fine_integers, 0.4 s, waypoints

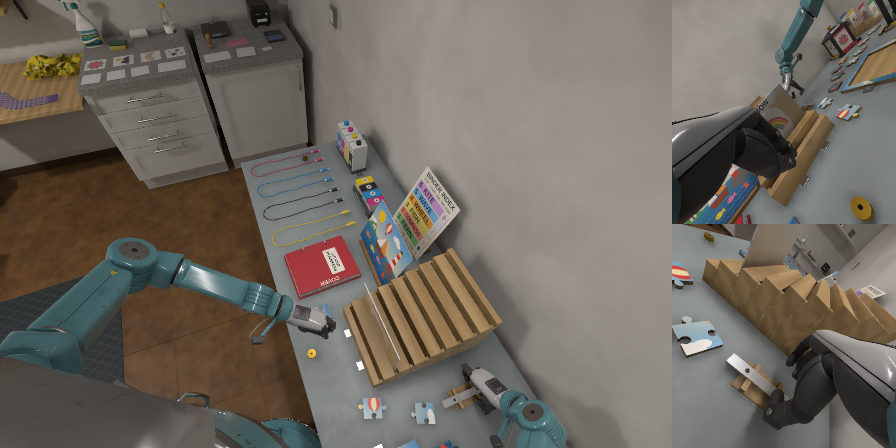R 447 -443 56, 0 0 -100, 71 70 0, 26, tips 16 18 106, 16 76 108, 6 44 75. L 402 -34 122, 11 -36 -93, -27 89 -37, 0, tips 14 -39 124, 22 -48 125, 4 -49 125. Base. Camera 144 -174 1020, 54 24 -80, 42 -91 1
44700,-44338,5617,12167,28944,21,2645,1600,1821,10620,1625,7575,10759,604,4358,7474,40204,-3383,12171,-4478,29996,-5829,0,1358,-3901,12362,2173,-4793,12481,405,-4900,12506,0,0,0

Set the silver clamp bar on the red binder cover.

45105,-44322,2457,12179,28939,24,1952,1700,2221,10620,1736,6971,10759,605,4361,7514,40194,-3356,12170,-4478,29996,-5829,0,1445,-4089,12221,2141,-5062,12469,413,-4897,12553,21,29,0
